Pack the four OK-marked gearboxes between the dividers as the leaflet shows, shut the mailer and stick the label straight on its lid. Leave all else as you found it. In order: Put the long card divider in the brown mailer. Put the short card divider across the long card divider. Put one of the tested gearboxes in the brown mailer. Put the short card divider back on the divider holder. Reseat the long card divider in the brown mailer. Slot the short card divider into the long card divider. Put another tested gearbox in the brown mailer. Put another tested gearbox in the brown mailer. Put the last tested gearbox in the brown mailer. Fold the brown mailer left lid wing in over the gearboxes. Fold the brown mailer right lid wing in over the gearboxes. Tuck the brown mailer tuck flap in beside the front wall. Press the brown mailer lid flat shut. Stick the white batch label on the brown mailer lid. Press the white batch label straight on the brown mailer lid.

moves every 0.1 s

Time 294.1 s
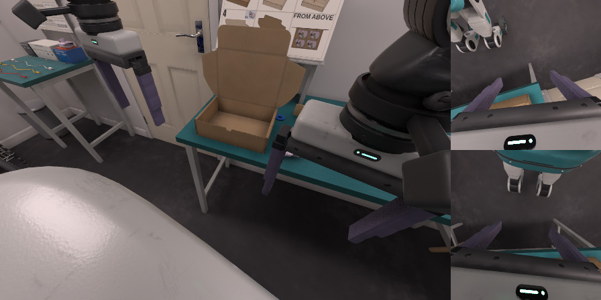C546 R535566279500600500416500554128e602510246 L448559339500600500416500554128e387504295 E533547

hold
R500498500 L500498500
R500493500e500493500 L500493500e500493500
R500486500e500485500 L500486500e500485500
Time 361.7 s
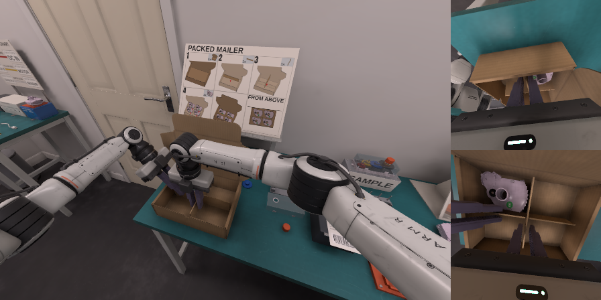C539 R476630332500600500595500469018e542557297 L461629345556581482532500595013e405572285 E500539

R502472499500501500500 L488473504500499500500
R507462497500503500500 L481461505500498501500
R516462493500504500500 L477459498500497502500e479480495
R528471490500505500500 L474465487501495503500e469486484
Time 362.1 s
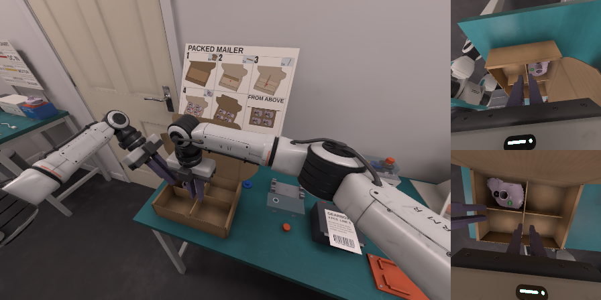C539 R479616330500600500594501466018e548550300 L454614346555582484529500596013e399565284 E500539

R541483486499506500503 L472473476501490504503e460492470
R552493481499508500500 L469479466501484507500
R559499478499511499506 L467483461500478511507
R561501477499514499500 L466484459499472513500
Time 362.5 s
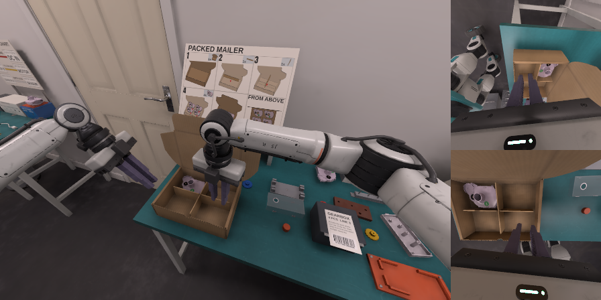C539 R500611323499600501589501455024e572550301 L441604332547588498505500600020e380561267 E500539

R561501478499517499504 L466484460498468515505
R561501479499520500500 L466484460495466516500
R562502481498523500505 L466484459493465516500
R563502484498526499500 L465484458491465515500
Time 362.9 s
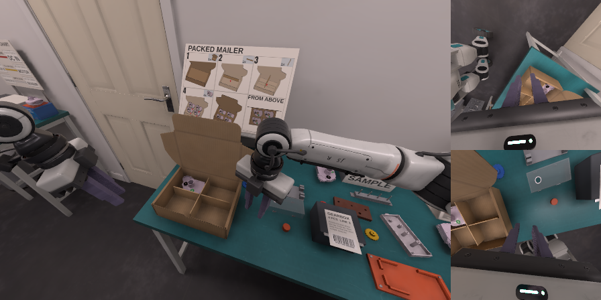C539 R527611314499600501572502431033e599552292 L426597315522597511456500590025e368550248 E500539

R563501486498529499506 L464483456490468513500
R563502487499532500500 L465482455490474510500
R564502489499535500506 L466482455492480508500
R565503492499537499500 L468482456494486505500
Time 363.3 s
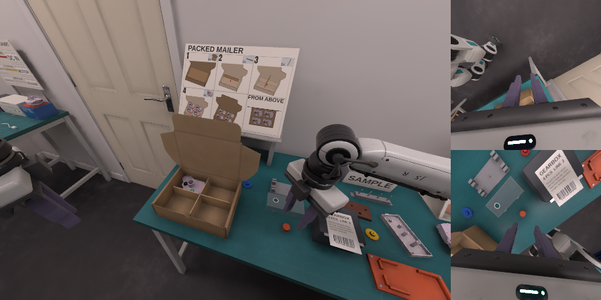C539 R554612309499600501532501405045e621551273 L411589295503600505424499565025e364540234 E500539

R564502494499538499507 L474485463495491503500
R563502495499538499500 L481489474497495501500
R564502497499538499506 L489494485498498500500
R564502498499538500500 L495498494
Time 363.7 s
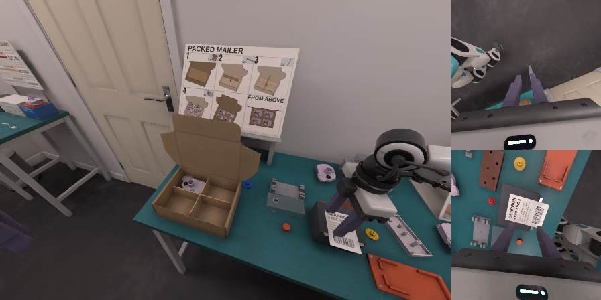C539 R582613307500600500474500403058e634547253 L402584283501600501418500558025e365530219 E500539

R564501498500536500500
R564501497500534499500
R564502497500532499500 L500500500
R564502497500529499500
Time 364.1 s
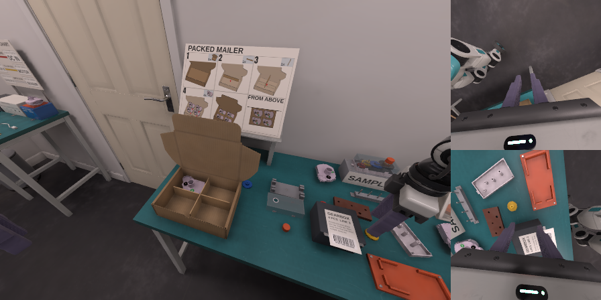C539 R610613306499600500429499430058e639542236 L402584283501600500418500558025e365530218 E500539

R564502497500526499500
R564501497500523499500
R564501498500520499500
R564502498500517499500
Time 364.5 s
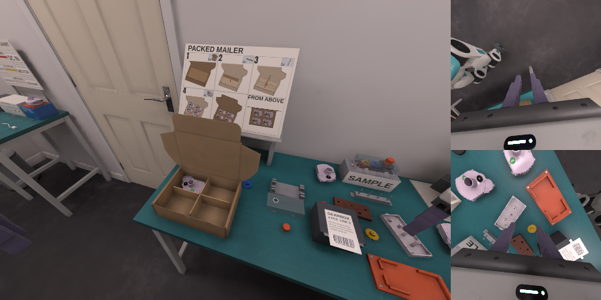C539 R639614305499600500409499460058e640539230 L402584283501600500418500558025e365530218 E500539

R564502497500514499500
R563501497500511499500
R562501498500508499500
R559502499500506499500
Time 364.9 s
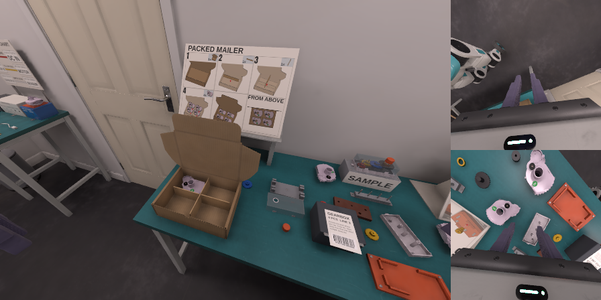C539 R667614304499600500403499477058e639541234 L402584283501600500418500558025e365530218 E500539

R549502499500505499500
R535501500e495502520
R520500501500501498500
R508499501
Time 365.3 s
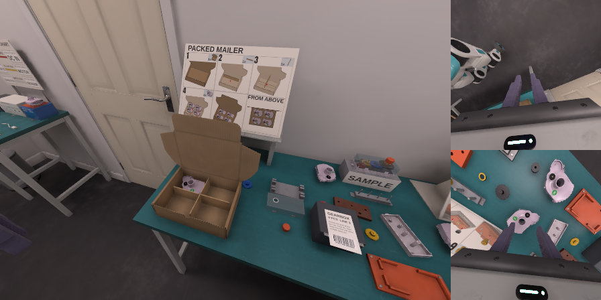C539 R683615303499600500402499483058e637543244 L402584283501600500418500558025e365530218 E500539

hold
hold
R502509501500504500500
R504517500500508500500
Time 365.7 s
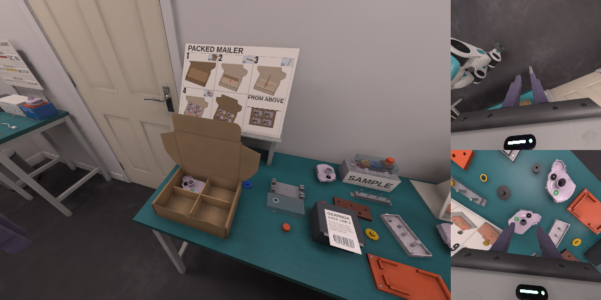C539 R684616303500600500401500485058e637544245 L402584283501600500418500558025e365530219 E500539

R504524500500509500500
R503528500500508500500
R501527500
R501521500
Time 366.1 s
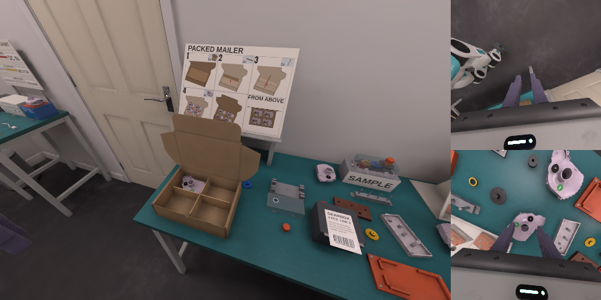C539 R685628303499600499400499496058e636548248 L402584283501600500418500558025e365530218 E500539

R501511500
hold
hold
R500500500500500500460
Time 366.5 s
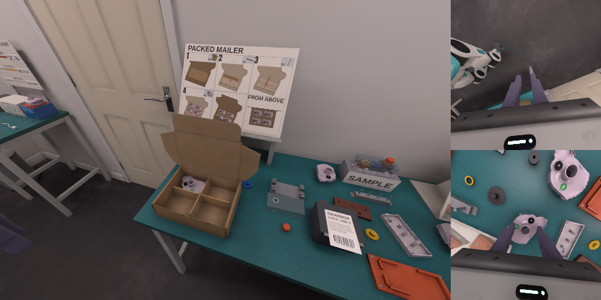C539 R685630303500600500400500495058e635549249 L402584283501600500418500558025e365530218 E500539

R500500500500500500460
R499500500500500500460
R500500500500500500460
R500500500500500500468
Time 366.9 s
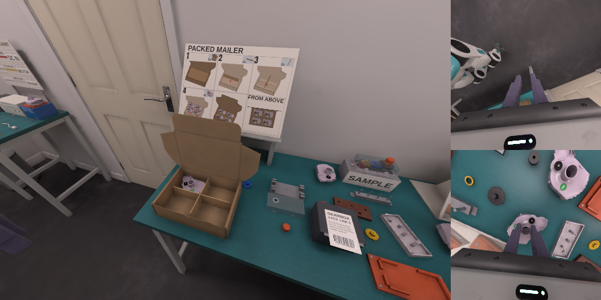C539 R685630303499600500400499495025e635549249 L402584283501600500418500558025e365530219 E500539

hold
hold
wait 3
R500489500
R500476500
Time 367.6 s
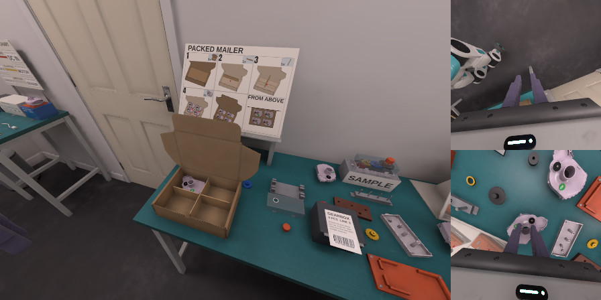C539 R685627303500600500400500495025e635548248 L402584282501600500418500558025e365530218 E500539

R500460500501499500500
R498449501500498500500
R491451501500496500500
R481460502500493500500
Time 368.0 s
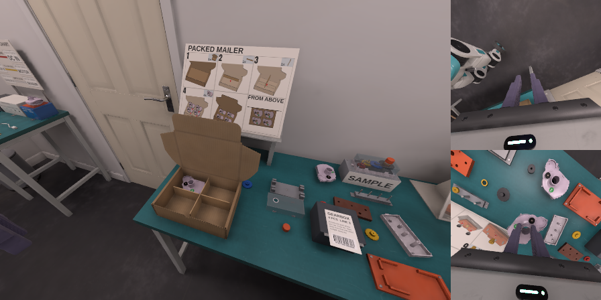C539 R682607303500600500400500491025e637542243 L402584283501600500418500558025e365530218 E500539

R468474503500490500500
R456486504499487501500
R447495505499483501500
R441500507500478501500
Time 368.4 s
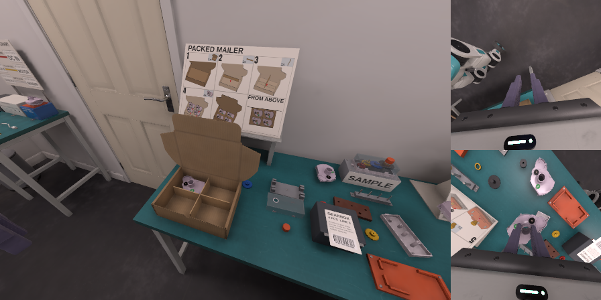C539 R662601305501600500405501468025e639539235 L402584283501600500418500558025e365530219 E500539

R438502507500472502500
R439503507499467502500
R441503507499463501500
R444503506500460501500
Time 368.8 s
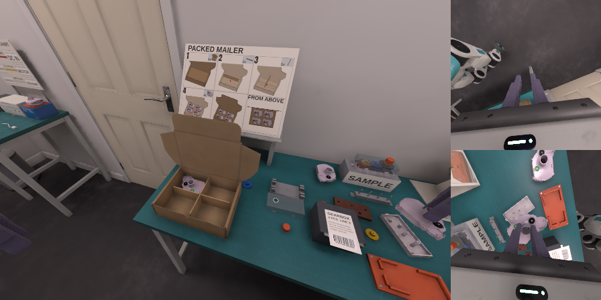C539 R636602308501600500433501426025e639539233 L402584283501600500418500558025e365530218 E500539

R449502505500458501500
R453502505500458501500
R456502506499459501500
R459501505499459501500
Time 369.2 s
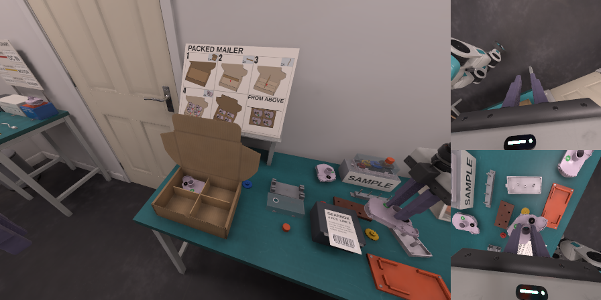C539 R616603310501600500490500400025e639541238 L402584283501600500418500558025e365530219 E500539

R461501505500458501500e498501516
R463501504500458501500
R463501504500459501500
R464502504500459500500
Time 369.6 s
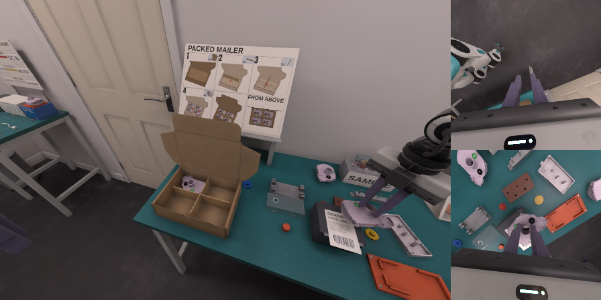C539 R600604312500600500551500414025e637542246 L402584283501600500418500558025e365530219 E500539

R465501504500459500500
R466501503500459501500
R466501504500459501500
R465501504500458501500
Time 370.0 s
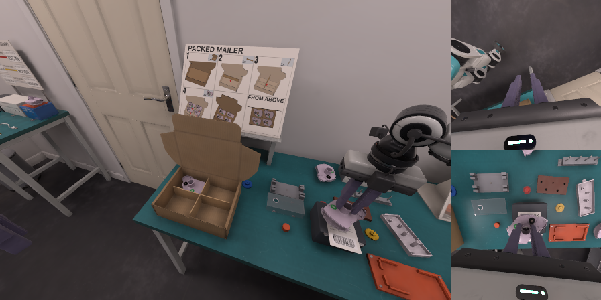C539 R585604314500600500592500461025e633545255 L402584283500600500418500558025e365530219 E500539

R464501504500458500500
R464501504500459500500e486502526
R463501504500459501500e484502526
R462501505500459501500e483502526 Le500503502
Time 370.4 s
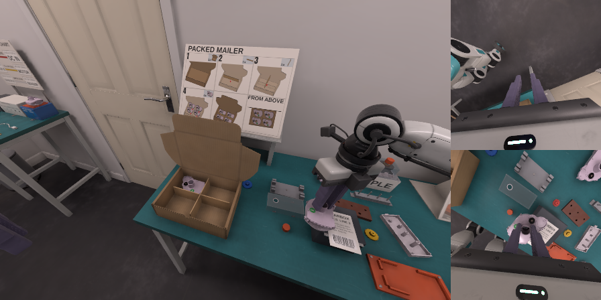C539 R568605315500600499597500523025e627547267 L402584282500600500418500558025e365530218 E500539

R461501505501459501500
R459501505501459500500
R455501504500458500500
R452501505500458500500
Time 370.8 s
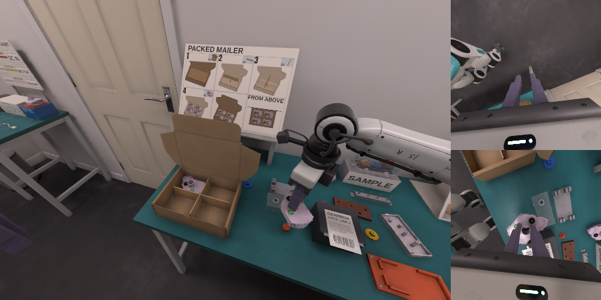C539 R550605317500600500564500577025e616548279 L402584283500600500418500558025e365531219 E500539

R447501506500460501500
R443502506500461501500
R441502506501465501500
R440502507501470501500
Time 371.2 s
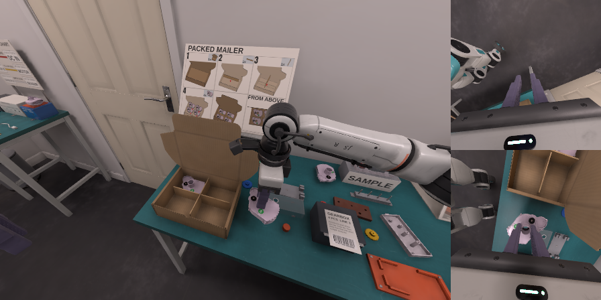C539 R525606320500600500514500599025e597549293 L402584283500600500418500558025e365531219 E500539

R440501507501476500500
R440501507500481500500
R442502506500485501500
R446502506501488501500
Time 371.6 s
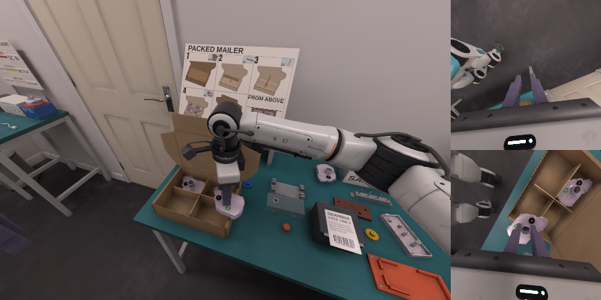C539 R499607322501600499486501599025e573548301 L402584283500600500418500558025e365531219 E500539

R458501505501492501500
R473500504501495501500
R487500502
hold
